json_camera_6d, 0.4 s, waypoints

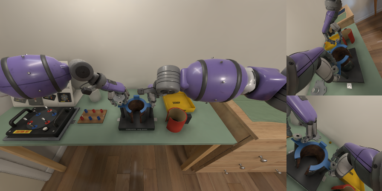R 44 34 487, 0 75 66, -13 -66 74, 31, tips 15 24 125, 24 70 126, 7 69 126, -10 40 66. L -118 36 487, -1 75 66, -90 28 -33, 31, tips 15 -24 124, 23 -70 125, 7 -69 125, -10 -40 66. Base. Head 0 42. Camera 1305, 0 -74 -67
{"right": {"position": [0.044, 0.034, 0.487], "rotation": [-0.992, 0.083, -0.098, -0.128, -0.660, 0.740], "gripper": 0.031, "thumb": [0.015, 0.024, 0.125], "index": [0.024, 0.070, 0.126], "middle": [0.007, 0.069, 0.126], "ring": [-0.010, 0.040, 0.066]}, "left": {"position": [-0.118, 0.036, 0.487], "rotation": [0.435, 0.601, -0.671, -0.900, 0.283, -0.331], "gripper": 0.031, "thumb": [0.015, -0.024, 0.124], "index": [0.023, -0.070, 0.125], "middle": [0.007, -0.069, 0.125], "ring": [-0.010, -0.040, 0.066]}, "base": [0.000, 0.000, 0.000], "head": [-0.001, 0.732]}

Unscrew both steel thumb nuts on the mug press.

{"right": {"position": [0.043, 0.034, 0.488], "rotation": [-0.752, -0.439, 0.492, 0.659, -0.496, 0.566], "gripper": 0.018, "thumb": [0.015, 0.031, 0.125], "index": [0.024, 0.064, 0.125], "middle": [0.007, 0.063, 0.126], "ring": [-0.010, 0.040, 0.065]}, "left": {"position": [-0.118, 0.035, 0.486], "rotation": [-0.386, 0.619, -0.684, -0.922, -0.262, 0.283], "gripper": 0.021, "thumb": [0.015, -0.029, 0.124], "index": [0.023, -0.065, 0.125], "middle": [0.007, -0.064, 0.125], "ring": [-0.010, -0.041, 0.066]}, "base": [0.000, 0.000, 0.000], "head": [-0.002, 0.732]}
